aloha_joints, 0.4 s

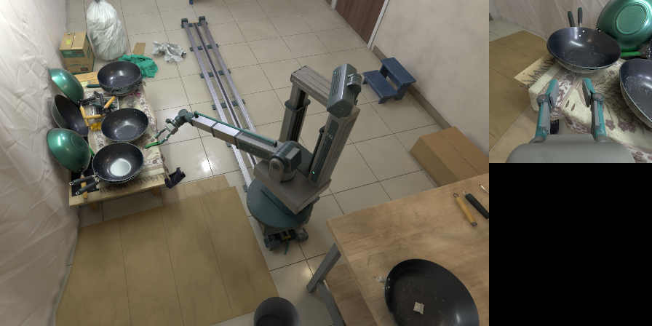R joints 80 75 176 169 73 -77 68, 400 -757 152, 94 3 -34, 9 -98 16, 43. Torso joints 214. Base. Camera 997 644 1827, -43 -43 -79, -75 66 5
[1.395, 1.301, 0.176, 0.169, 1.267, -1.349, 1.187, 0.44, 0.214, 0.000, 0.000, 0.000]

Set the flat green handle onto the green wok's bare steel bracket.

[1.511, 1.212, 0.189, 0.181, 1.385, -1.302, 1.200, 0.44, 0.214, 0.000, 0.000, 0.000]
